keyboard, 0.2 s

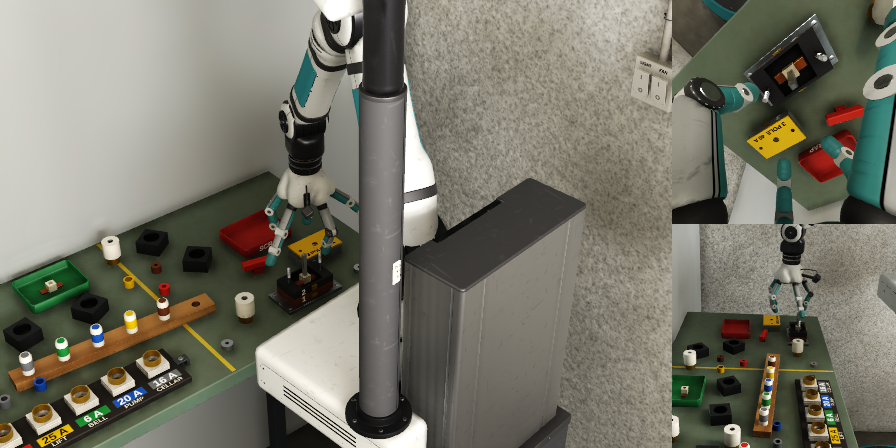R -68 1149 1614, 0 100 0, -63 0 78, 89, tips 0 -52 147, 113 -37 129, 30 42 146, -31 43 146, -112 -37 129. Base. Camera 1250, -1 57 82, 100 1 0

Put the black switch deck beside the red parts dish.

> a4 f13 s32
